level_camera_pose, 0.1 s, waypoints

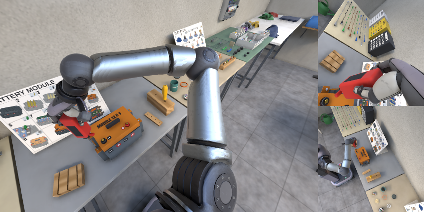R -269 327 223, -4 99 11, -98 -2 -19, 34, tips 22 16 104, 16 63 106, 2 61 106, -11 59 102. Base. Head -48 49. Camera 645, 0 75 66, 100 0 0
R433582306496599511402498481034t500500500i500500500m500500500r500500500 B500500500 E500500

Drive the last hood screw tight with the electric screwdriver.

R434585305496599510403498478019t497540483i500474492m502488496r501494498 E501500
